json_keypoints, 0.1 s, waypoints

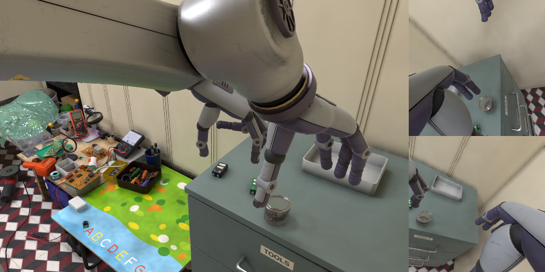R 559 -160 271, 0 0 -100, 100 8 0, 106, tips 16 -12 136, 28 115 137, 5 116 138, -18 116 134. L 571 43 190, 1 0 -100, -82 57 -1, 80, tips 17 -3 137, 27 -100 138, 6 -100 138, -11 -30 88. Camera 295 -425 559, 37 77 -52, 90 -44 -2
{"right": {"points": [558.6, -160.4, 391.4, 496.0, -165.1, 271.4, 621.2, -155.6, 271.3], "thumb": [16.4, -12.1, 135.7], "index": [28.4, 114.7, 137.3], "middle": [5.5, 115.8, 137.9], "ring": [-17.6, 115.8, 133.9]}, "left": {"points": [570.4, 43.4, 309.6, 530.0, 71.6, 189.3, 612.2, 14.8, 189.8], "thumb": [16.6, -3.3, 136.8], "index": [26.9, -99.6, 138.4], "middle": [5.5, -99.6, 137.8], "ring": [-10.9, -30.3, 88.2]}}

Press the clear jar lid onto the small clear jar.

{"done": true}
